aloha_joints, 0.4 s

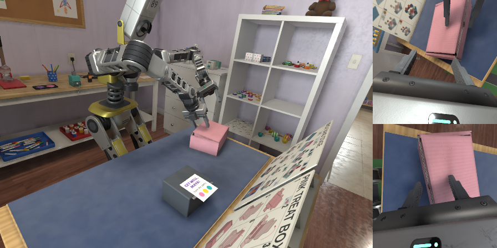R joints 107 22 -126 103 -100 29 -6, 474 5 90, 30 43 -85, 94 0 34, 61. L joints 109 62 -121 123 -118 26 -23, 477 140 170, 56 -53 -63, -76 -2 -65, 80. Torso joints 342. Base. Camera 737 -869 494, -33 85 -41, 91 41 11
[1.902, 1.079, -2.114, 2.148, -2.055, 0.459, -0.401, 0.72, 1.866, 0.376, -2.200, 1.804, -1.739, 0.512, -0.103, 0.55, 0.342, 0.000, 0.000, 0.000]

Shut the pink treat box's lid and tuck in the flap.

[1.902, 1.077, -2.116, 2.143, -2.048, 0.456, -0.407, 0.72, 1.828, 0.365, -2.216, 1.797, -1.829, 0.496, -0.037, 0.55, 0.341, 0.000, 0.000, 0.000]
